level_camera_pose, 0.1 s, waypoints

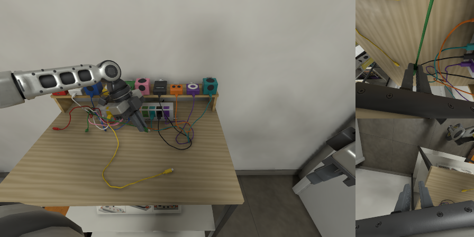R 300 311 165, -8 98 16, -90 0 -44, 19. L -126 395 393, 38 91 -18, 42 1 91, 8. Base. Head 25 42. Camera 505, 0 67 74, 100 0 0
R575578291492598516410500456019 L468599348538591482542501591008 B500500500 E500500

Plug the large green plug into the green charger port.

R575578291492598516411500455019 L468596346537591481544501590000 E497499
